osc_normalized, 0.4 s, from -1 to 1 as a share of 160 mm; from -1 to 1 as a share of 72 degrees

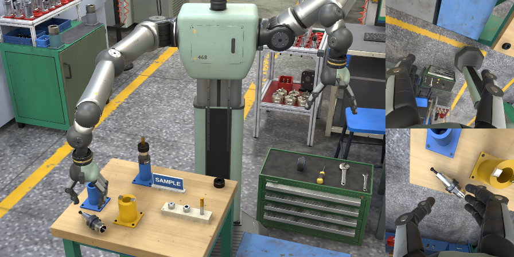R 692 -382 115, 1 0 -100, -13 99 0, 60, tips 0 -40 145, 23 39 147, 0 38 147, -23 39 147. L 413 396 334, 0 0 -100, 0 -100 0, 126, tips 0 76 145, 23 -74 147, 0 -74 147, -23 -74 147. Base. Camera 1929 85 1087, -87 -9 -49, -9 100 -2

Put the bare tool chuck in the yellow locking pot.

[0.009, 0.012, -0.001, -0.002, 0.002, -0.390, 0.02, 0.000, 0.000, 0.000, 0.000, 0.000, 0.000, 0.000, 0.000, 0.000, 0.000, 0.000, 0.000, 0.000, 0.000, 0.000, 0.000, 0.000, 0.000, -1.00, 0.000, 0.000, 0.000, 0.000, 0.000, 0.000, 0.000, 0.000, 0.000, 0.000, 0.000, 0.000, 0.000, 0.000, 0.000]
